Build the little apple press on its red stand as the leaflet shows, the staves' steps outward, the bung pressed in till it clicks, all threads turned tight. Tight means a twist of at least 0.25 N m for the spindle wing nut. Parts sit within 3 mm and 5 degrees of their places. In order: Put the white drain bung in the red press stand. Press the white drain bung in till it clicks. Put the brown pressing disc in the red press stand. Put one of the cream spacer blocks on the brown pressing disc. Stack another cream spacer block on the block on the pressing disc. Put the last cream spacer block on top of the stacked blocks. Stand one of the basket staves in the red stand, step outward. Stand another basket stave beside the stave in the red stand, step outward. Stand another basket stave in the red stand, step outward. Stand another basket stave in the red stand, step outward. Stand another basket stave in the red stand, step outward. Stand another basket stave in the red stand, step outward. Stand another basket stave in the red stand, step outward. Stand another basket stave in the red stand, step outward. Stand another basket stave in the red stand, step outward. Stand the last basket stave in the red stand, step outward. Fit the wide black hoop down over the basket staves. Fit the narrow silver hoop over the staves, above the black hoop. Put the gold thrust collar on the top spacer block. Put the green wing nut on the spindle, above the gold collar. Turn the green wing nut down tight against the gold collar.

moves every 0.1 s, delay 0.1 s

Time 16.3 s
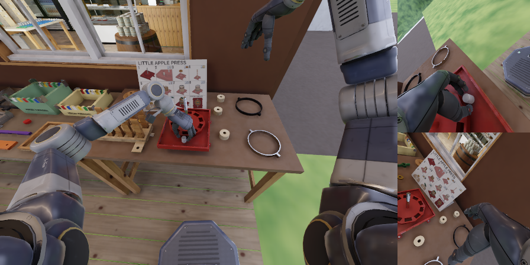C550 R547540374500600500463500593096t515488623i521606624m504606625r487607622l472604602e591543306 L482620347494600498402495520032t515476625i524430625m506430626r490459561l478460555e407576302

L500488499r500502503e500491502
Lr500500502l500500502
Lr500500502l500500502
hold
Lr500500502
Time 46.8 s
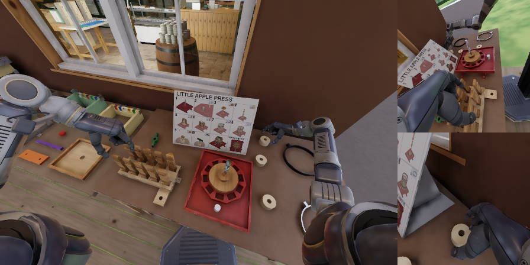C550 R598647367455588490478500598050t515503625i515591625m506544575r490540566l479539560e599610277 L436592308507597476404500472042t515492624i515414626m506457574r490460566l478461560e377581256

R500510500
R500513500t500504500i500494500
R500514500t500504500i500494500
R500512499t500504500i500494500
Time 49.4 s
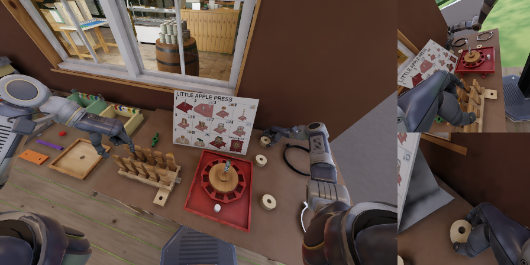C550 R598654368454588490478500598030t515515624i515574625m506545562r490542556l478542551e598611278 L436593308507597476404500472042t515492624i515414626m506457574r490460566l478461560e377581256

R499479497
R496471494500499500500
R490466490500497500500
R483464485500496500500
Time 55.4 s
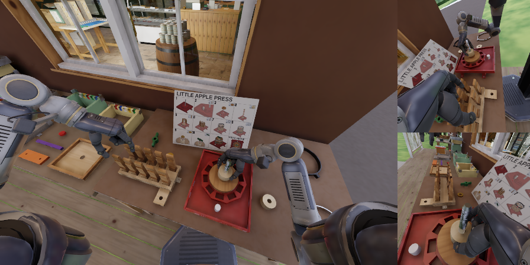C550 R527627307465589469432499573032t514513624i515574625m506545562r490543556l478542551e583630248 L436593308507597476404500472042t515492624i515414626m506457574r490460566l478461560e377581257

R500497499t501497500i500503500
R500493499t500496500i500504500
R501486499t500490500i500513500m500499505r500498504l500499502
R501481499t500492500i500513500m500498507r500499504l500498505
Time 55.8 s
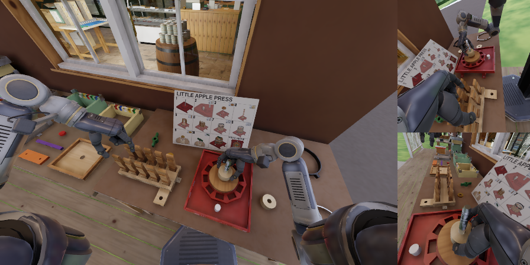C550 R527624307465589469432499573038t515509624i515579625m506545562r490543556l478541551e586628250 L436593308507597476404500471042t515492624i515414626m506457574r490460566l478461560e377581257

R503477500m500499509r500498507l500499504
R506475502m500500506r500500504
R512480505m500500504r500500503l501500502
R519489508500500500500m500500502r500500502
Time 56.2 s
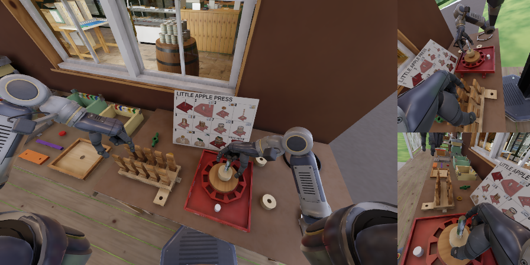C550 R529614308466589469432499573050t515502624i515591625m506543572r490541563l478540556e593623258 L436593308507597476404500471042t515492624i515414626m506457574r490460566l478461560e377581257

R526503512501500499500r500500502l500500502
R532515515m500500501r500500502l500500502e506497491
R536522518501500499500
R538527519502500498500r500499501
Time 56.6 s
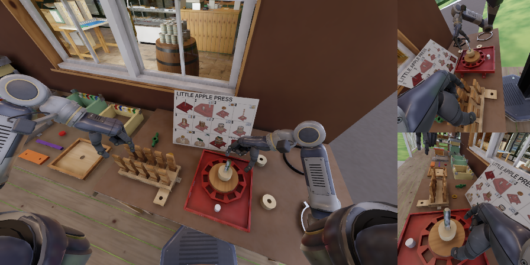C550 R541617315467589470432499573050t515502624i515591625m506543574r490541565l478540558e596621255 L436593308507597476404500471042t515492624i515414626m506457574r490460566l478461560e377581257

R539529519502500498500l501499501
R539529519502500498500
R539529520502500498500
R539529519501500498500
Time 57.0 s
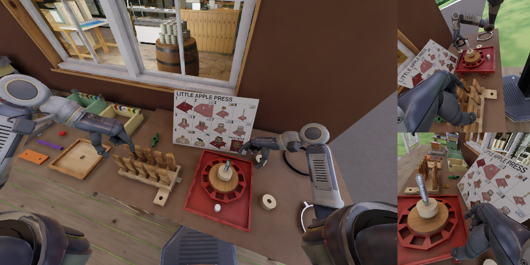C550 R559630324469591472432499573050t515502624i515591625m506543574r490540566l479539560e597621253 L436593308507597476404500471042t515492624i515414626m506457574r490460566l478461560e377581257

R538528519501500497500e510491505
R536526518502500497500e510490506
R530522515502500498500e507493507
R524517511e506494507
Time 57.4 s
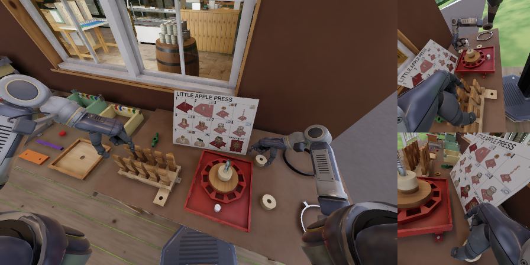C550 R575643332471592473432500573050t515502624i515591625m506543574r490540566l479539560e600618256 L436593308507597476404500471042t515492624i515414626m506457574r490460566l478461560e377582256

R517512508501500499500
R510507505
R505503501
hold
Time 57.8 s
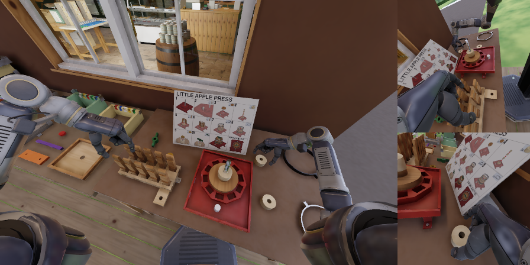C550 R582648336472592474432500573050t515502624i515591625m506543574r490540566l479539560e602616258 L436593308507597476404500471042t515492624i515414626m506457574r490460566l478461560e377582256

hold
R499499499
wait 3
R499499499
hold
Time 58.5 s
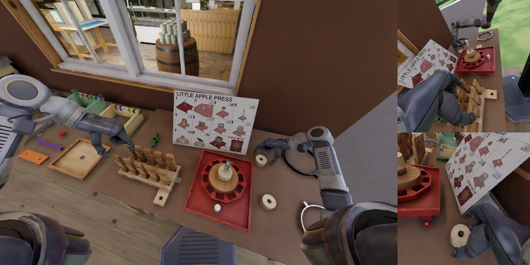C550 R582648336472593474432500573050t515502624i515591625m506543574r490540566l479539560e602616258 L436593308507597476404500472042t515492624i515414626m506457574r490460566l478461560e377582257

hold
hold
R500505500t500505500i500495500
R500510500
